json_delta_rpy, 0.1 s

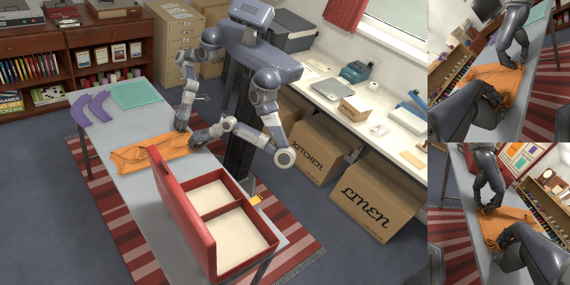R 286 -79 15, 5 5 -100, 74 67 7, 9, tips 17 40 120, 21 64 124, 4 66 124, -12 66 121, -28 68 110. L 292 65 16, 7 -6 -100, -74 67 -9, 9, tips 16 -41 120, 21 -64 124, 4 -66 124, -13 -66 122, -28 -68 110. Base. Camera 998 962 1120, -49 -54 -68, -81 57 13

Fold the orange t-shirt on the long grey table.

{"right": {"position": {"x": 0.9, "y": 1.2, "z": -0.1}, "grip": 0.00, "thumb": {"thumb_x": -0.1, "thumb_y": 1.1, "thumb_z": -0.7}, "index": {"index_x": 0.1, "index_y": -1.6, "index_z": -0.2}, "middle": {"middle_x": 0.0, "middle_y": -1.4, "middle_z": -0.1}, "ring": {"ring_x": 0.0, "ring_y": -1.2, "ring_z": 0.0}, "little": {"little_x": 0.0, "little_y": -1.1, "little_z": 0.0}}, "left": {"grip": 0.03, "index": {"index_x": 0.1, "index_y": 1.1, "index_z": -0.9}, "ring": {"ring_x": 0.0, "ring_y": 1.0, "ring_z": 0.0}, "little": {"little_x": -0.1, "little_y": 1.6, "little_z": 0.0}}}
